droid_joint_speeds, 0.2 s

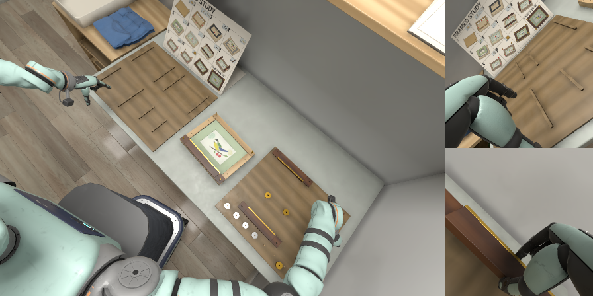R joints 49 85 -63 65 91 -93 137, 414 -692 82, 0 0 -100, -32 -95 0, 17, tips 13 18 104, 12 57 105, 6 37 54. L joints 80 94 -86 130 69 -54 77, 450 287 160, 0 0 -100, -98 18 0, 60, tips 13 10 103, 13 -89 104, 5 -36 62. Torso joints 251. Base. Camera 235 -299 871, 35 10 -93, 48 -87 8

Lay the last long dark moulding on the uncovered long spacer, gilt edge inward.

[-0.17, 0.26, 0.04, 0.57, -0.24, 0.36, -0.27, 0.98, 0.000, 0.000, 0.000, 0.000, 0.000, 0.000, 0.000, 0.000, 0.000, 0.00, 0.01, 0.00, 0.01, 0.00, 0.00, 0.00, 0.25, 0.000, 0.000, 0.000, 0.000, 0.000, 0.000, 0.000, 0.000, 0.000, 0.000, 0.000, 0.000, 0.00]
